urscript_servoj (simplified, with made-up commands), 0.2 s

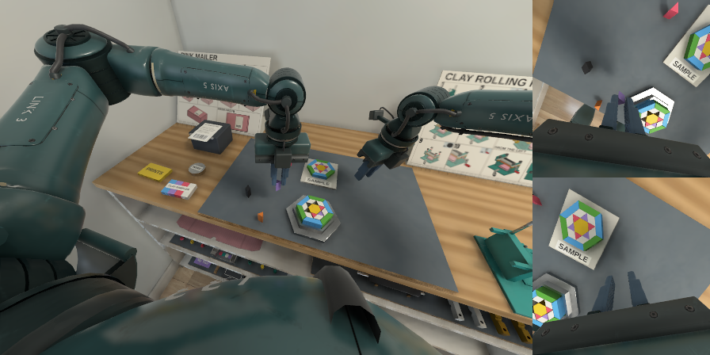R joints 111 28 -118 87 -72 64 10, 539 -116 73, 13 12 -98, 67 -74 0, 24. L joints 108 32 -103 109 -76 83 95, 410 99 101, 0 1 -100, 35 -94 -1, 12. Torso joints 307. Base. Camera 106 27 417, 67 23 -70, 33 -94 0
right: servoj([1.9336, 0.4866, -2.0572, 1.5197, -1.2531, 1.1130, 0.1784])
right: rq_move(198)
left: servoj([1.8927, 0.5654, -1.7950, 1.9039, -1.3310, 1.4463, 1.6505])
left: rq_move(226)
set_torso([0.307])
set_base([0.000, 0.000, 0.0000])

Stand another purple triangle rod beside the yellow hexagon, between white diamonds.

right: servoj([1.8867, 0.4537, -2.0314, 1.3260, -1.2047, 1.2013, -0.0270])
left: servoj([1.8735, 0.5089, -1.7735, 1.8765, -1.3369, 1.4506, 1.5185])
left: rq_move(230)
